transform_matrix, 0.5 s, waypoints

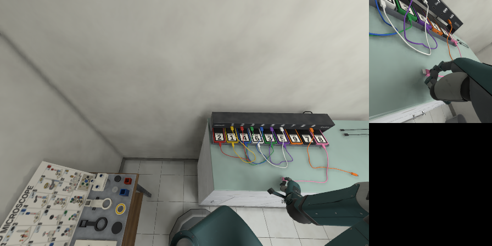R 470 93 10, 9 2 -100, 98 18 10, 0, tips 33 78 94, 29 111 121, 5 40 64. Base. Head 60 55. Camera -24 235 784, 29 50 -82, 87 -50 0
matrix: -0.184 0.978 0.095 0.470 0.983 0.183 0.018 0.093 0.000 0.096 -0.995 0.010; gripper: 0.000; thumb: 0.033 0.078 0.094; index: 0.029 0.111 0.121; middle: 0.005 0.040 0.064
base: 0.000 0.000 0.000
head: 1.046 0.959

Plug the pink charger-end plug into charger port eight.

matrix: -0.180 0.980 0.088 0.465 0.984 0.180 0.011 0.089 -0.005 0.089 -0.996 0.067; index: 0.029 0.109 0.121
